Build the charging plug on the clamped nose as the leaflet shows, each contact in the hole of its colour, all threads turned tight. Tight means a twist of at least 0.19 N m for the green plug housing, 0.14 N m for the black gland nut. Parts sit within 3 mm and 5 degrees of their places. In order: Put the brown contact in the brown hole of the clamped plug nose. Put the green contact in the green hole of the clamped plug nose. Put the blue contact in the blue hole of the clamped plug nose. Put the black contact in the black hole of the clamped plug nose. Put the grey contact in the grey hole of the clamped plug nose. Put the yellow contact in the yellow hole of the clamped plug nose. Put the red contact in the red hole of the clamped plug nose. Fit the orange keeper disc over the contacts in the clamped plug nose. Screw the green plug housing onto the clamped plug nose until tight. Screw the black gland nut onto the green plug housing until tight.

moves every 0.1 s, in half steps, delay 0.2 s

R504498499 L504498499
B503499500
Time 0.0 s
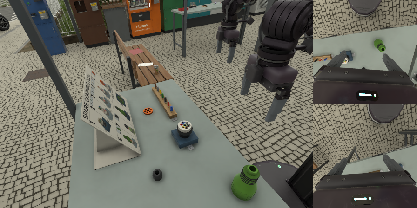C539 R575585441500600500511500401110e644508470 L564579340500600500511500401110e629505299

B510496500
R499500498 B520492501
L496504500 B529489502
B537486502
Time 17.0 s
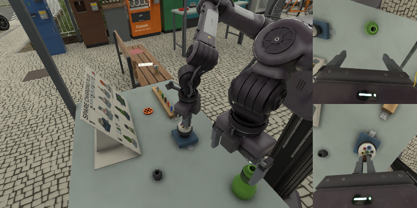C539 R521622367500600499565501576010e552526431 L540599310500600500547500412110e602516269

R501500504
hold
R503494503
R502470506
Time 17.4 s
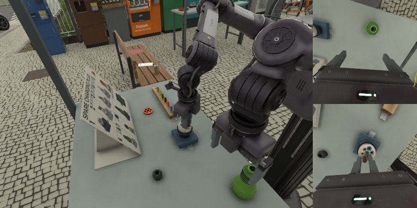C539 R520622367500600500565500576021e552526431 L540599310500600500547500412110e602516269

R499448513
R488458546
R475484583e511486556
R468502603e511494567
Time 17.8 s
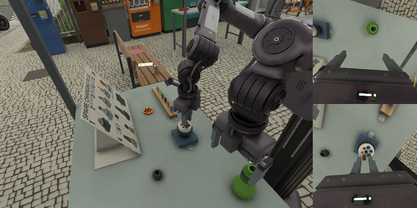C539 R520615369500600500565500576021e554523435 L540599309500600500547500412110e602516269

R467508608e511502565
R467512608e510506563
R468510603
R470510602e508522559
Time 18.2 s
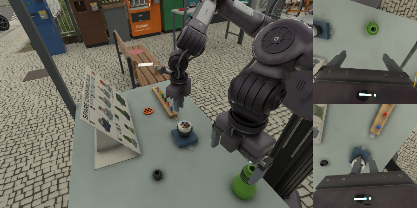C539 R513616391500600500565500576021e557522450 L540599310500600500547500412110e602516269

R469510605e508526557
R467512606e510520548
R468510603
R468512603501500502500e508524538
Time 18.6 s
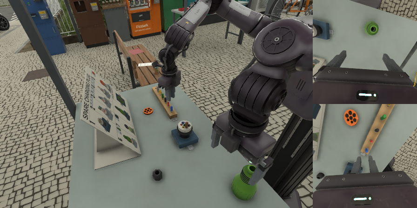C539 R505618414500600500565500576021e559526463 L540599310500600500547500412110e602516269

R468516599e505530535
R478540580e494540524
R487562553e487548516
R493564526e485542506
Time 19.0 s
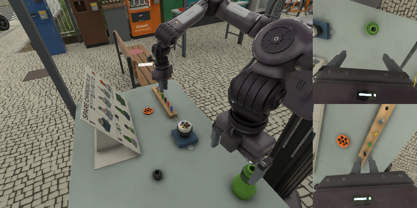C539 R498622436500600500565500576021e561532471 L540599310500600500547500412110e602516269

R498550507e485536500
R502526499
hold
hold
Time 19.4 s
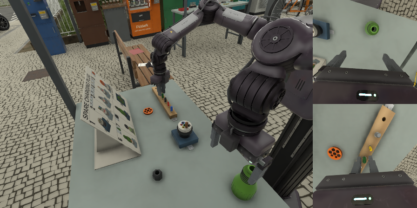C539 R496635441500600500565500576021e559540473 L540599310500600500547500412110e602516269

hold
hold
hold
R501498497
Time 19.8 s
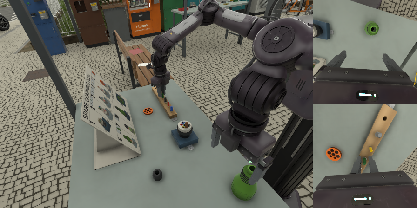C539 R496635441500600500565500576021e559540473 L540599310500600500547500412110e602516269

R502498495
hold
hold
hold
R503498501500500500479
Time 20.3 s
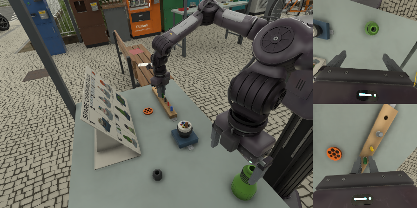C539 R496635441500600500565500576021e559540473 L540599310500600500547500412110e602516269

hold
hold
R502498499
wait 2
R502484499
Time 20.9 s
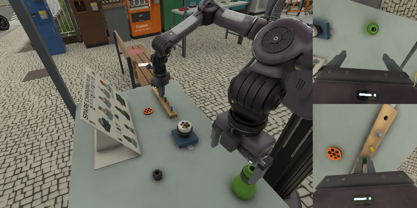C539 R496635441500600500565500576010e559540473 L540599310500600500547500412110e602516269

R502458499
R505430496
R507412486
R515412466
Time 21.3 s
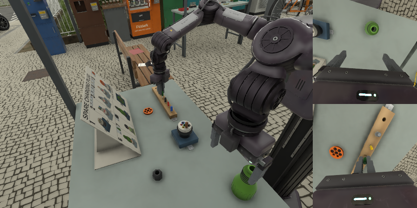C539 R496627440499600500565500576010e561536473 L540599310500600500547500412110e602516269

R523426439e499464470
R528450418e496458458
R531470406e490466452
R534482401e484482455
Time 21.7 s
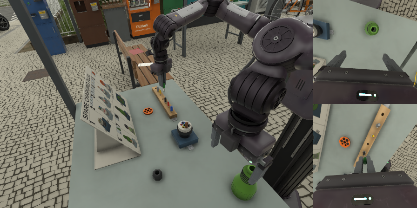C539 R500611428499600500565500576010e562528469 L540599310500600500547500412110e602516269

R536486400e485482450
R534486402e488474442
R534484402e487480441
R534484401e485490439
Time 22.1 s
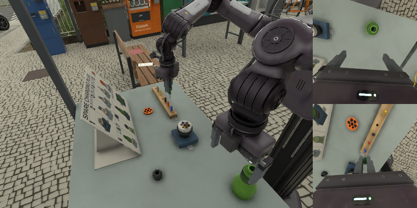C539 R507608406500600501565500576010e559522458 L540599310500600500547500412110e602516269

R534486401e489488433
R533486403e497480428
R532484408e498484430
R527494422e493498440
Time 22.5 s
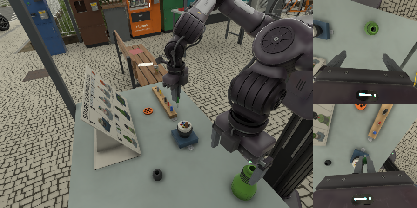C539 R514605384500600501565500576010e558518444 L540599310500600500547500412110e602516269

R519514450
R511522474
hold
R503502501
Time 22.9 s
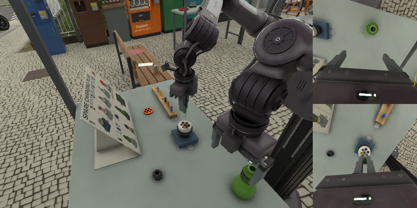C539 R518607372500600501565500576010e556519435 L540599309500600500547500412110e602516269

hold
hold
hold
hold
